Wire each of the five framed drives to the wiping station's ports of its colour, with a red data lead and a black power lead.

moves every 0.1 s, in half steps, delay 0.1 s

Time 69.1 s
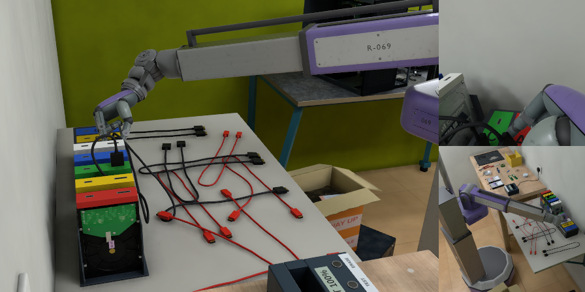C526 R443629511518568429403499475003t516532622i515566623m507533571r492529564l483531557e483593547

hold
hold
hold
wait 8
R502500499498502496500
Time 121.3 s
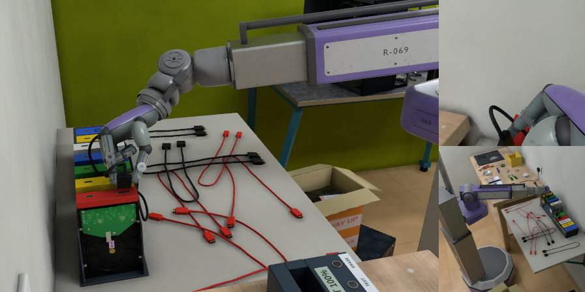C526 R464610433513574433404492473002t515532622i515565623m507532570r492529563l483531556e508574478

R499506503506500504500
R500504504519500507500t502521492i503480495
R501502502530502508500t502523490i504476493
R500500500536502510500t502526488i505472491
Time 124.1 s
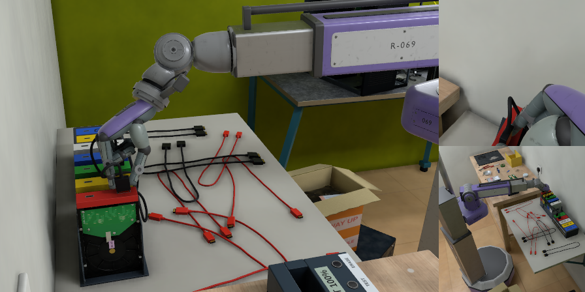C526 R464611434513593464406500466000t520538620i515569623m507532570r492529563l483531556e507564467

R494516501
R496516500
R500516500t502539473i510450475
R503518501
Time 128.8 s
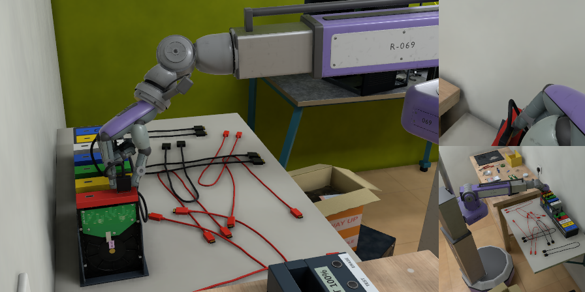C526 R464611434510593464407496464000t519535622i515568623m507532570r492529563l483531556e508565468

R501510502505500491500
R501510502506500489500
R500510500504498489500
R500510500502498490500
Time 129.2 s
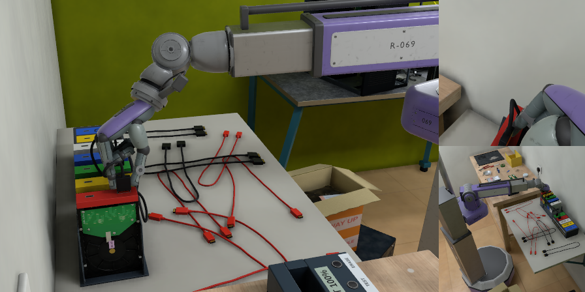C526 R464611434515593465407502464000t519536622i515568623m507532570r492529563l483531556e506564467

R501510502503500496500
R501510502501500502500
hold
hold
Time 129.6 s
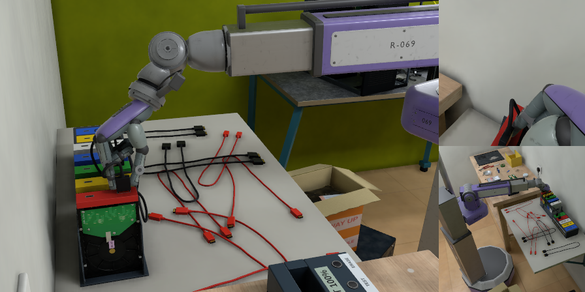C526 R464611434516593466407503464000t519536622i515568623m507532570r492529563l483531556e505564467

hold
R501508502t498518493i504477495
R500504500t498516493i503479495
Rt498515494i503480496
R500504500t497515494i502482496
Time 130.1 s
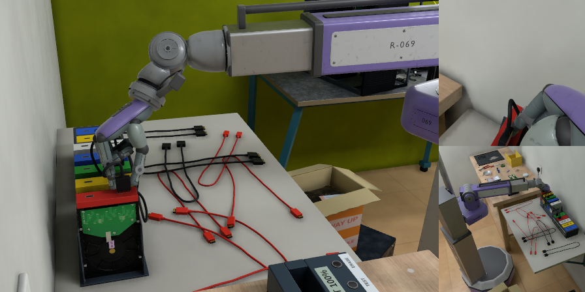C526 R463611434516592465407502464000t519534622i515567623m507532570r492529563l483531556e505564467

Rt497515495
R498504501t497514495i502484497
hold
hold
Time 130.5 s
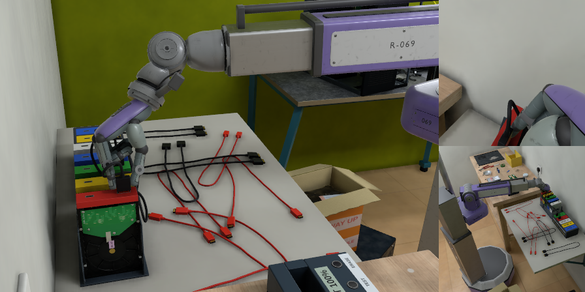C526 R463611434516593466407503464001t519533622i515566623m507532570r492529563l483531556e505564467

hold
R501504502502498499500t498522491i503477494m500500501r499500500l501500502
R501504502502494499500t500531485i505468489
R501506502500492500500t500532484i506467488
R502506504500490500500r500500499
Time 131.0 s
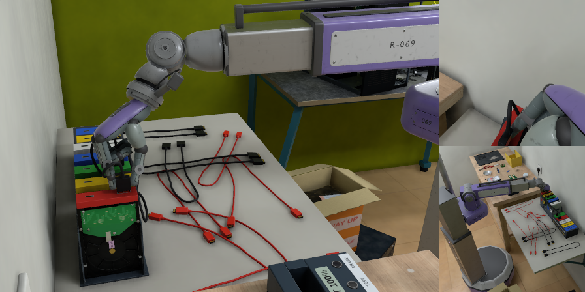C526 R463611434517593466408503462000t519534622i516566623m507532571r492529564l483530557e504564467

R504506503500492500500m500500499l501500500
R504508503502494499500
R504508503502500499500
R504508503502504499500
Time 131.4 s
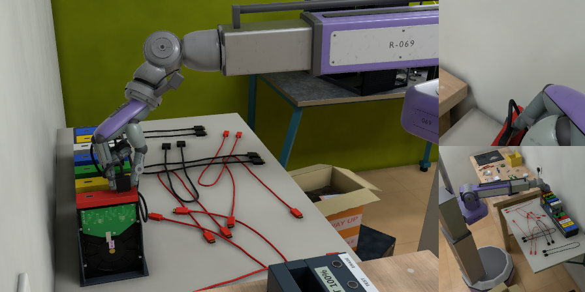C526 R463611434518593467409503458000t520535622i515567623m507532570r492529564l483530557e503564468

hold
R501510502
hold
hold
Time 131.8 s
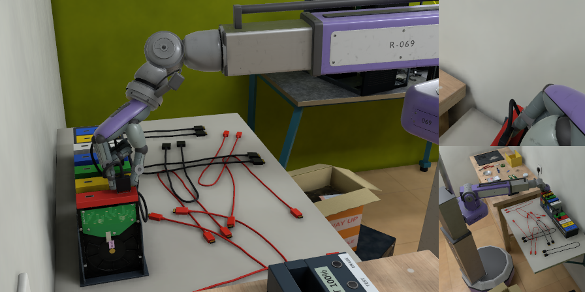C526 R463611434517593467409503459000t520535622i515567623m507532570r492529564l483530557e503564468

hold
Rt502539477i509456480
R501512502500498500500t502540475i509454478
Rt503541474i510453477
R501512502502498499500
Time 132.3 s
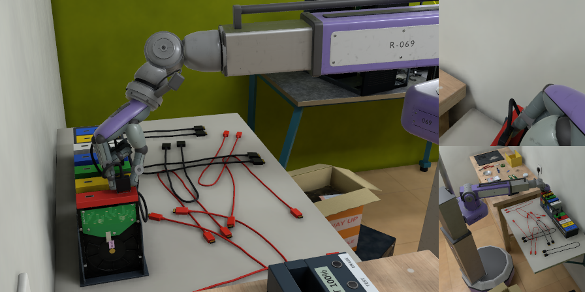C526 R463611434517593466409502459000t520535622i515567623m507532570r492529564l483530557e503564468

R501514502
R498514501
R498516501
R499514498
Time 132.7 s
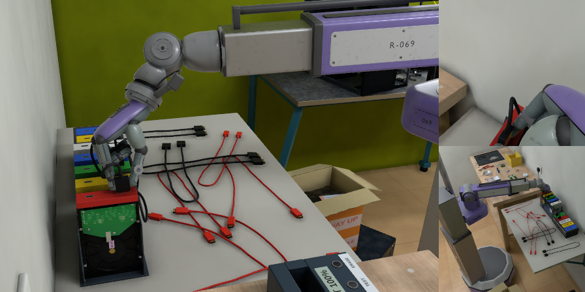C526 R463612434518593467409502458000t522536621i515567623m507532570r492529564l483530557e503564468

R502514499
R504516500
hold
R503518501
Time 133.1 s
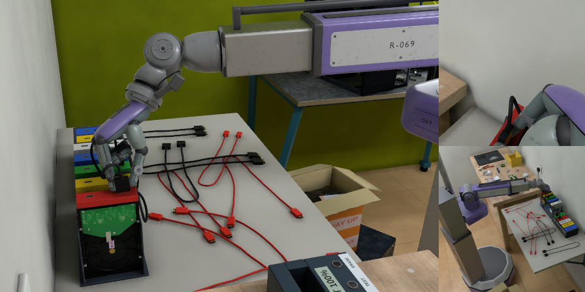C526 R463612434518593466409502458000t523538620i515569623m507532570r492529564l483530557e503565468

R500518500
R497518499
R496518497
R498520496
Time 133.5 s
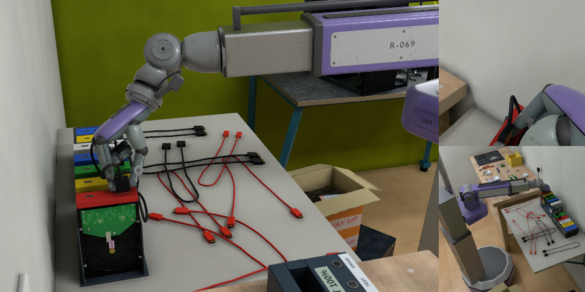C526 R463612434518593466409502458000t523538620i515568623m507532570r492529564l483530557e503565468

R501520497
R502520499502500499500
hold
hold
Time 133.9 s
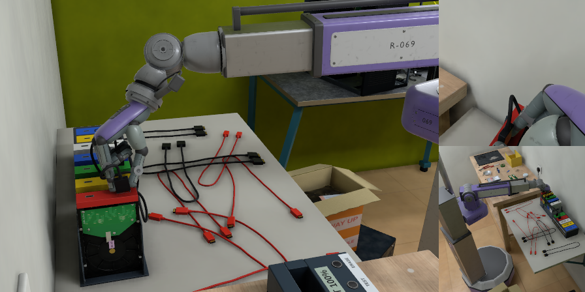C526 R463612434518592466409502458000t523538620i515569623m507532570r492529564l483530557e503565468

R499520498
hold
hold
R499516498t498536478i509453479
R500512500t498535479i509455480
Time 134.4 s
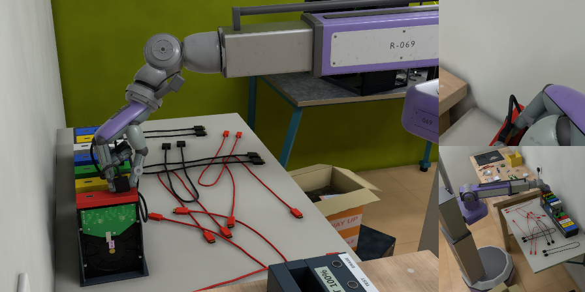C526 R463612434518592466409502458000t523538620i515569623m507532570r492529564l483530557e503565468

R500508500t498534480i508456481
R500506500
Rt498533481i508457482
hold
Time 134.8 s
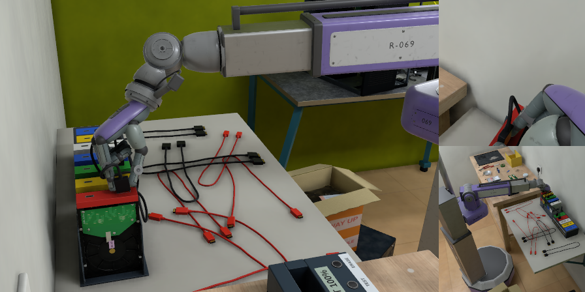C526 R463612434518593467409503458000t523537621i515568623m507532570r492529564l483530557e503565468

Rt498533481i508458483
hold
Rt498532482
R500504500t497528485i506463487
R500498500t497525488i506467489
R500492500t496522490i505470491
R501488502t496521490i504472492
R501482502t496518492i504477494
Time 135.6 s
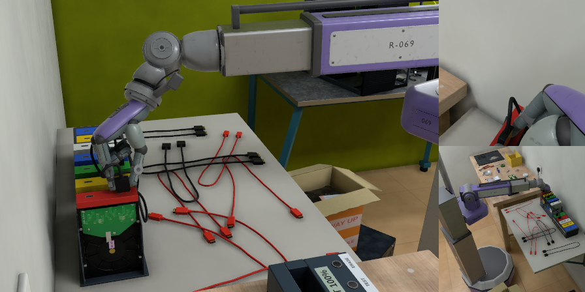C526 R463611434518593467409503458000t522536621i515568623m507532570r492529564l483530557e503564468

R501476502t497519492i504476494
R500480500t497513496i503483497r500500498
R502488499t497509497i501488498
Ri501489498
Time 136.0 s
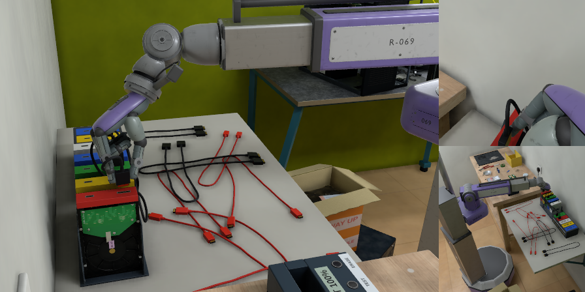C526 R463608434518593467409503458000t518535622i515568623m507532570r492529564l483530557e503561468

Rr499500499
Rm500500501l501501501
R504496503
R519478513502502499500
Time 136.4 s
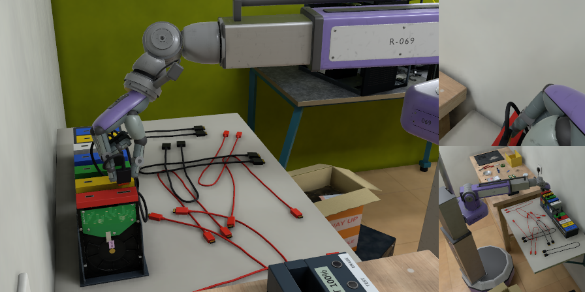C526 R463607434518593467409503458002t516532622i515566623m507532570r492529564l483530556e503560468

R540462523507508497500
R566460542519522493500
R584470556532534487500t500513496i502488498
R592488565539544484500t500515495i502486497
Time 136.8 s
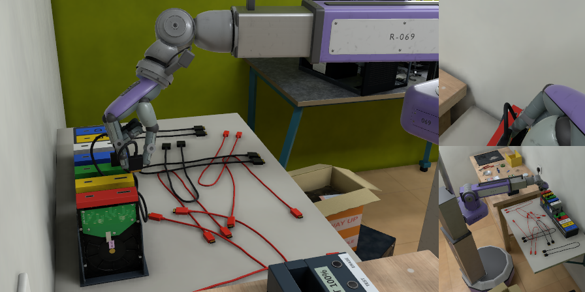C526 R470602438518594471407507464002t516532622i515566623m507532571r492529564l483531556e511554469

R592502569544550481500t501517494i503484497m500500499r500500499
R589516573546552481500t501518493i502482496
R584526575548552480500t502520492i503480495
R582538576548552480500t502521492
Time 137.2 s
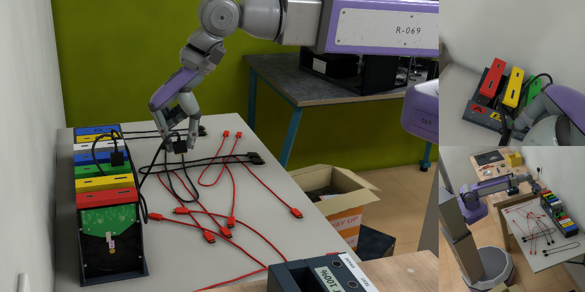C526 R488602452523597490403523500002t516532622i516566623m507532570r492529564l483531556e528549465

R578544576548550480500
R574552573548550480500
R568558574548552480500
R564566574548552480500
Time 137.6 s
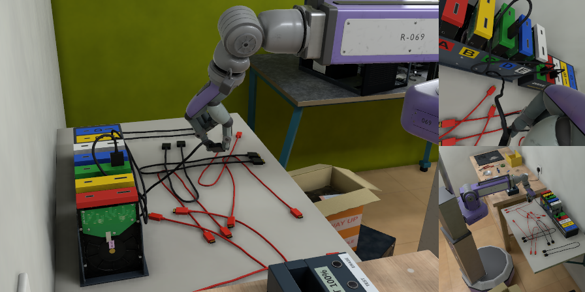C526 R504610467536593509414530541002t516533622i516566623m507532570r492529564l483531556e536555460

R562574575548552480500
R556580571546548481500
R548586570544548481500
R540592567542546482500
